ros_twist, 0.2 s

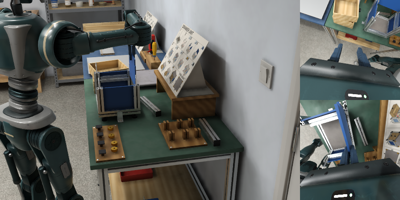R 525 -183 1101, 0 0 -100, 71 -71 0, 5. L 354 323 1151, 50 -41 -76, -64 -77 0, 46. Base. Camera -870 -1246 1641, 75 52 -41, 56 -83 -2

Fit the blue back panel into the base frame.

right_twist: {linear: {x: 0.000, y: 0.000, z: -0.165}, angular: {x: 0.00, y: 0.00, z: 0.00}}
right_gripper: {position: 0.000}
left_twist: {linear: {x: 0.000, y: 0.000, z: 0.000}, angular: {x: 0.00, y: 0.00, z: 0.00}}
left_gripper: {position: 0.046}
cmd_vel: {linear: {x: 0.000, y: 0.000}, angular: {z: 0.00}}
